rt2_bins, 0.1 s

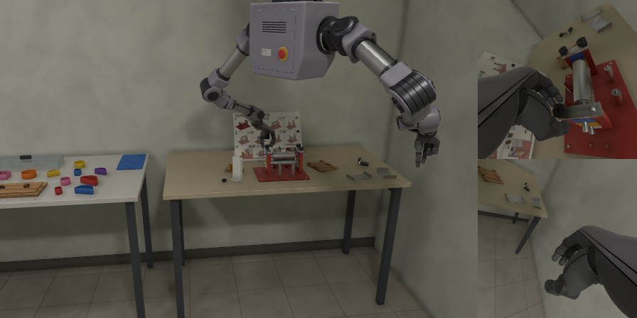R 321 -385 312, 0 0 -100, 94 34 0, 36, tips 15 21 125, 23 72 126, 5 72 125, -11 40 66, -27 38 59. L 300 458 163, -1 -1 -100, -100 9 1, 35, tips 15 -22 124, 23 -72 125, 5 -72 125, -11 -40 66, -27 -38 59. Base. Camera -1059 -1083 822, 57 75 -34, 80 -60 0

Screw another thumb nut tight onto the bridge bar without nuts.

0 128 128 128 128 128 128 160 128 128 128 128 128 128 128 128 128 128 128 128 128 128 128 128 128 128 128 128 161 163 128 128 128 128 128 128 128 128 128 128 128 128 128 128 128 128 128 128
